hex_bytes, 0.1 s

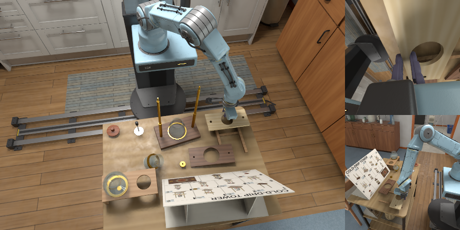R 261 972 579, -1 100 1, 15 1 -99, 14. Base. Camera 1742, 0 87 50, 100 0 0

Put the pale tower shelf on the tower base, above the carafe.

7EE81E77B7EC7E87BAE4A800800800
